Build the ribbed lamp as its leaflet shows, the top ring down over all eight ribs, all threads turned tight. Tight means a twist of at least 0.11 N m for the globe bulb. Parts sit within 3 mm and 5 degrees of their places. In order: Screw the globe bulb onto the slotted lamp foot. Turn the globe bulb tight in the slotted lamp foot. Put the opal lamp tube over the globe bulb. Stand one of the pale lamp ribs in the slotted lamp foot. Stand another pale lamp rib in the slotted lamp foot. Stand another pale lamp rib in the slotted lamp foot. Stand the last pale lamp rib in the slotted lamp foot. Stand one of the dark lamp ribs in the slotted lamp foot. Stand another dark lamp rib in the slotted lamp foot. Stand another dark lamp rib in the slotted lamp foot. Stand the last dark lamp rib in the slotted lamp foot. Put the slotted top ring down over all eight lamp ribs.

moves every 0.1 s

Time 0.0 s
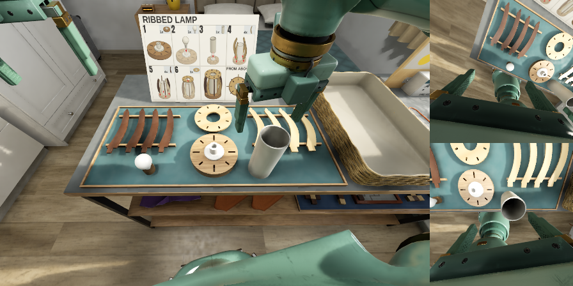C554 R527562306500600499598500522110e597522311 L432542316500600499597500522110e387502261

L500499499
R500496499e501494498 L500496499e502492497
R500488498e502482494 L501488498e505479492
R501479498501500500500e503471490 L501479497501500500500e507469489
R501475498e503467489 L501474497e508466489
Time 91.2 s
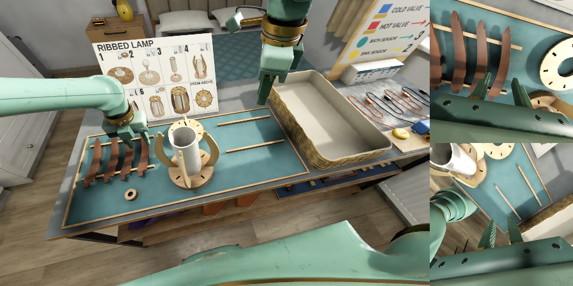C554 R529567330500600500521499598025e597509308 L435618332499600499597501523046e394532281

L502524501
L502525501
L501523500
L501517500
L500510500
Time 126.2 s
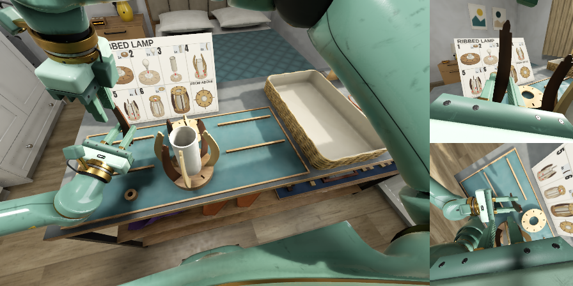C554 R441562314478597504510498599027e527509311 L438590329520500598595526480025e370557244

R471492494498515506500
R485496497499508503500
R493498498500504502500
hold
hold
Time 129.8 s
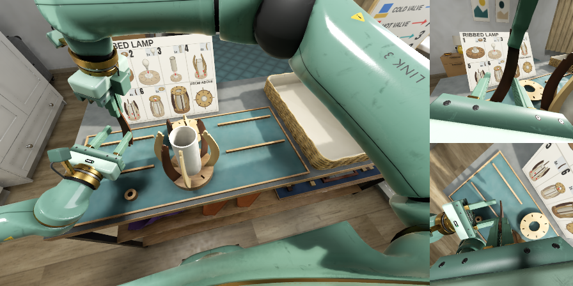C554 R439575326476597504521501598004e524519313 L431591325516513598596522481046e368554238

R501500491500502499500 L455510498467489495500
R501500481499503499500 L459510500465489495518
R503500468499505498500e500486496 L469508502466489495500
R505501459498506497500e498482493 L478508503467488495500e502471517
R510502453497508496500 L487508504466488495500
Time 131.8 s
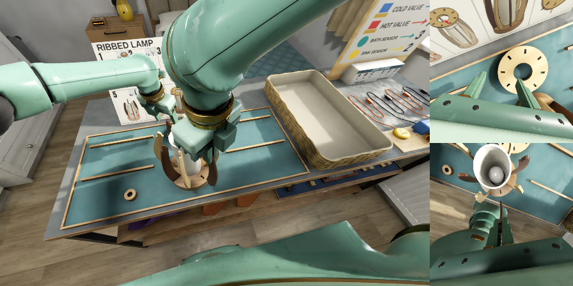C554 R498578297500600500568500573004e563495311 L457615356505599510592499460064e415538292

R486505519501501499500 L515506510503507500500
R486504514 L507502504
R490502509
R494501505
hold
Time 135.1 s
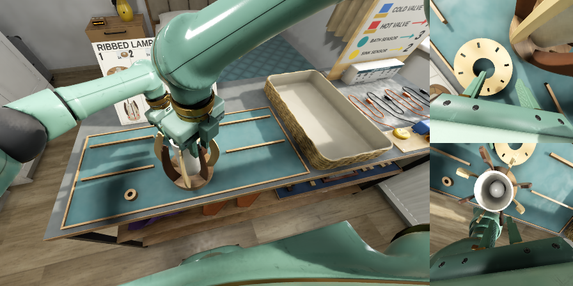C554 R492581303500600499569501573023e559499314 L464621345517598487443499418064e417553291

R524470511 L501525497500508499500
R538481517500500500536 L500519499
R545487520 L500511500500500500500
R547487521 L500506500500500500472
R547487521
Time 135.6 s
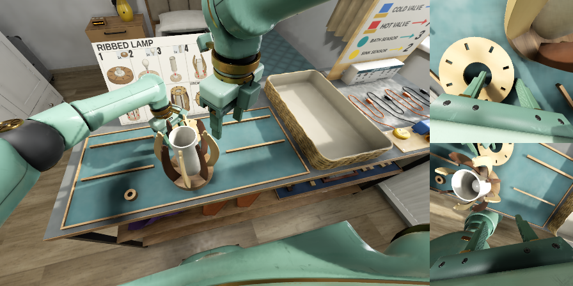C554 R510570312499600500569501573059e580497309 L464630344517597485437499422060e420558290

R547488521
R546488520
R543489519501500498500
R534491515
R523494510 L500498500500500500490
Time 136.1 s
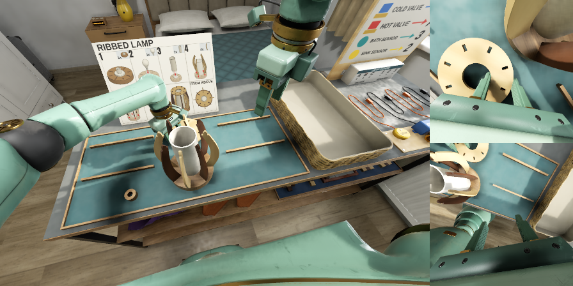C554 R532564322499600500568500573059e601501301 L464630344517597485437499422042e420558291

R512497505 L500489501
R505499502 L499478503
L498463506
L499452507
L500445505500499500500
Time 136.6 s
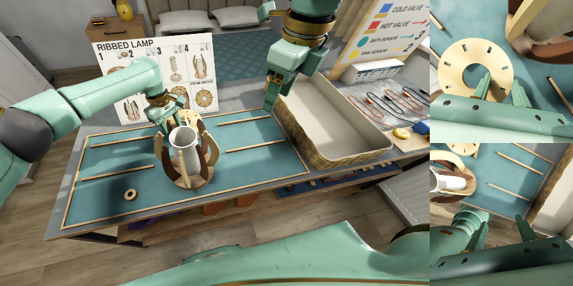C554 R535563323500600500569500573059e603502300 L464616346517597486437500422042e419551292

L500443502500497500500e494466503
L500442499500495500500e492464501
L501441496499494500500e493464499
L502442492499494500500e493465497
R500499499 L503445489499494500500
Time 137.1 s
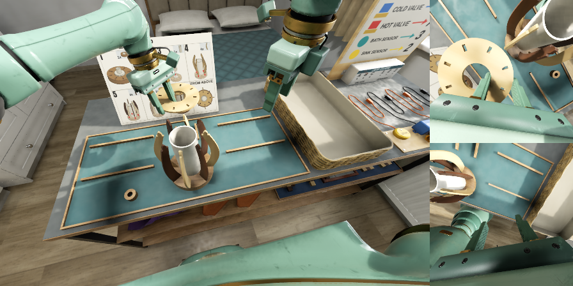C554 R535563323500600500569500573059e603502300 L464586346518598487444500417042e415533292

L506456477500494500500
L510471465500495499500
L511486457499497499500
L512497454499498499500
L512502453499498500500
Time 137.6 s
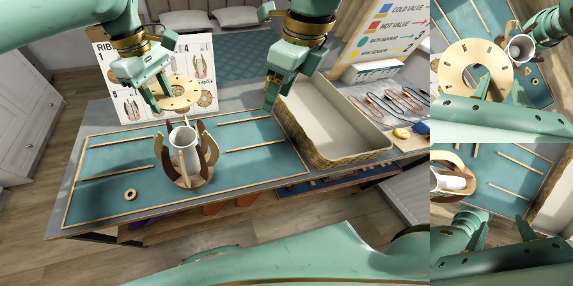C554 R535563323500600500569500573059e603502300 L469573329519598490450501413042e404524286

L512503453499498500500
L512503453499498500500
L512504455e490493492
L510504464499499499500
L507505475
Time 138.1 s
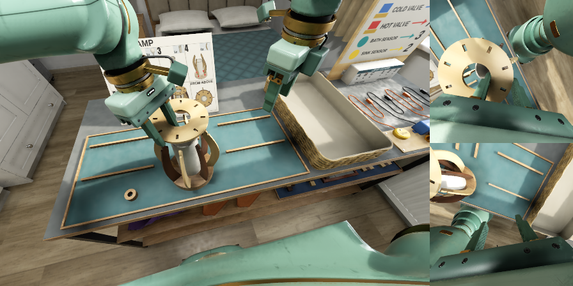C554 R535563323500600500569500573059e603502300 L474575307519598490453500412042e398521281

L504504486
L502502493
hold
hold
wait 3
L499506500500501500500
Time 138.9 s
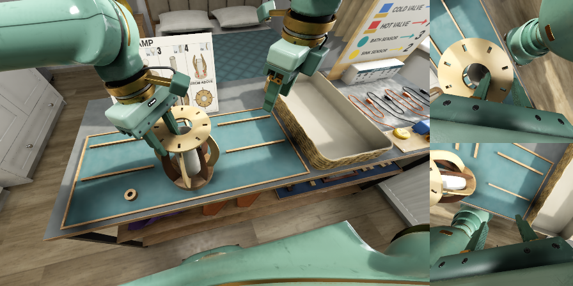C554 R535563323500600500569500573059e603502300 L475576303520597489453500412042e397521281

L498512500500503500500
L498514500
L499511500
L500510499
L501509499
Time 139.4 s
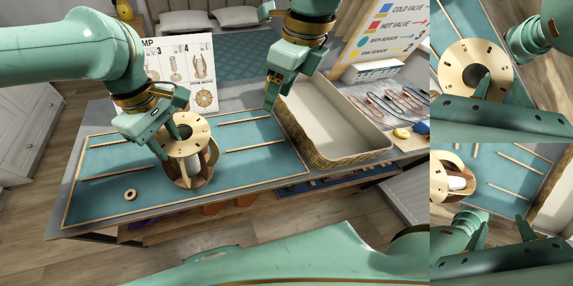C554 R535563323500600500569500573059e603502300 L475582303520597488451500413042e397526282

L500506500
hold
hold
hold
hold
L500502499500500501522
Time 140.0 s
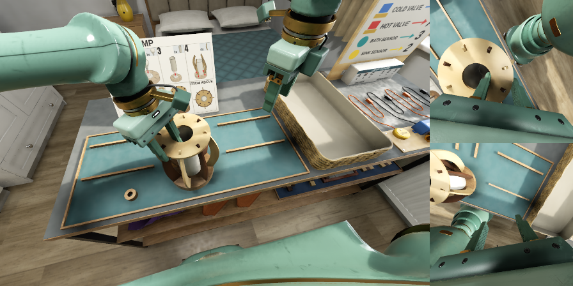C554 R535563323500600500569500573059e603502300 L475583303520597489451500413042e397526282

hold
hold
hold
hold
L500499500
L500494500
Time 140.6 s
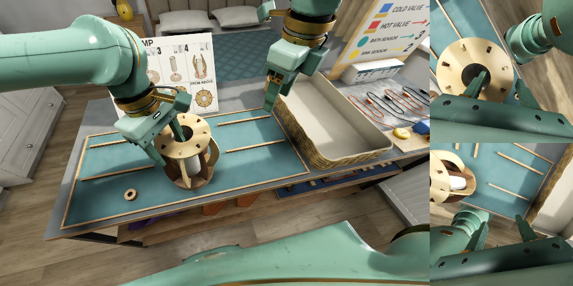C554 R535563323500600500569500573059e603502300 L475583303519598488451499413064e397526282

L501484499
L492477498500496501500
L476475497500489503500
L460477496500483506516
L450482495500479508500
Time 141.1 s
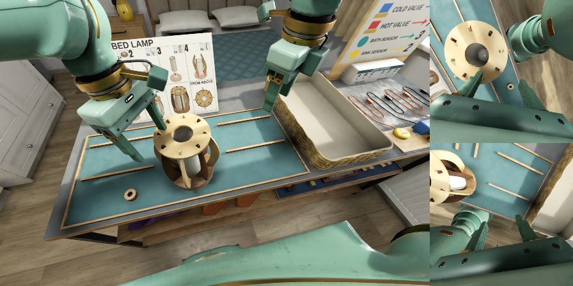C554 R535563323500600500569500573059e603502300 L463572302515599492467497406080e392518276

L446486494500476508500
L444487494501475508500
L444487494501475508500
L445487494501476508500
L452489495502479507500
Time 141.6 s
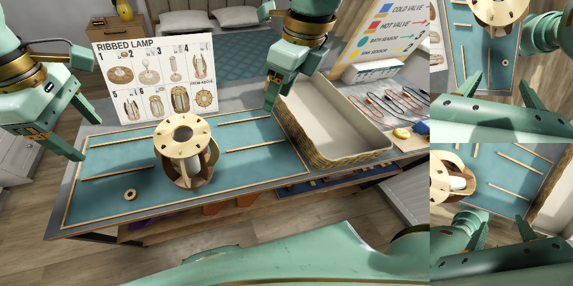C554 R535563323500600500569500573059e603502300 L435566300504600499511498401080e378511256

L464492496501484506500
L478495497500490504500
L490498499
L498499500500499501500
L500500500
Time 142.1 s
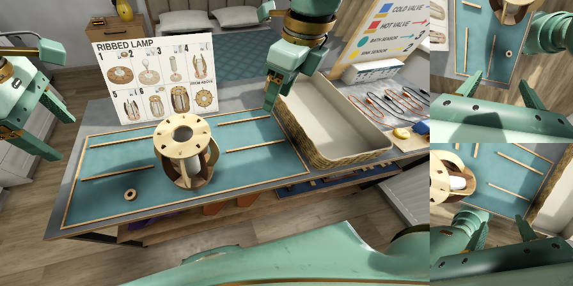C554 R535563323500600500569500573059e603502300 L427564299500600500523500403080e374511249

hold
L500500499
hold
hold
hold
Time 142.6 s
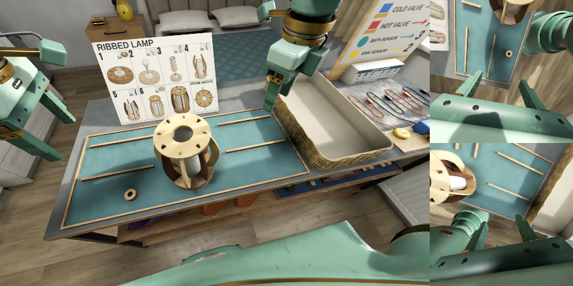C554 R535563323500600500569500573059e603502300 L427564299500600500522500403080e374511249

hold
hold
hold
hold
hold
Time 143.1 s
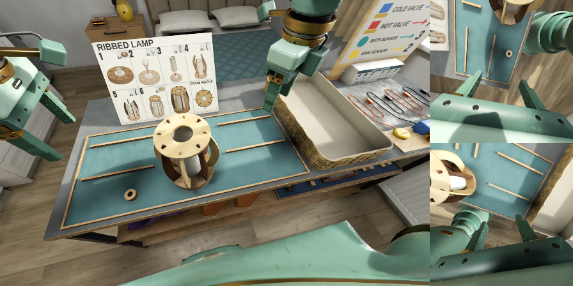C554 R535563323500600500569500573059e603502300 L427564299500600500522500403080e374511249

done
